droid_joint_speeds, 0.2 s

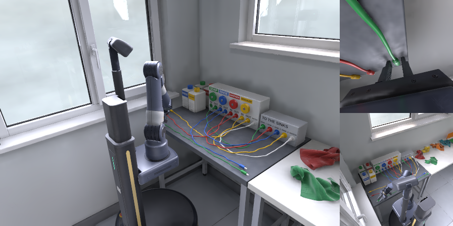R joints -35 14 129 77 34 -120, 258 289 16, 1 68 -73, -100 2 0, 28. Torso joints 369. Base. Camera -584 -1110 812, 51 75 -42, 81 -59 -6

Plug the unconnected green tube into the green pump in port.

[0.00, 0.00, -0.02, -0.07, 0.02, 0.05, 0.75, 0.000, 0.000, 0.000, 0.00]
